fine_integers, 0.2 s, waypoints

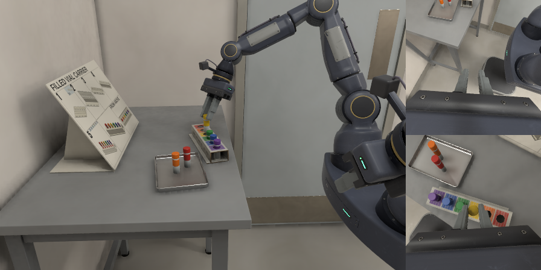R 535 -267 107, 39 30 -87, 60 -80 0, 21. L 324 318 186, 17 -65 -74, -97 -26 0, 20. Base. Camera 562 744 448, -1 -93 -38, -100 2 -2
53545,-26651,10687,-27406,-9161,-7225,2066,32397,31775,18632,20467,-15751,7838,2029,0,0,0

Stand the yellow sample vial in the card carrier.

53505,-26646,9514,-27399,-9163,-7212,1124,32419,31757,18632,20474,-15758,7829,2029,1,-3,0
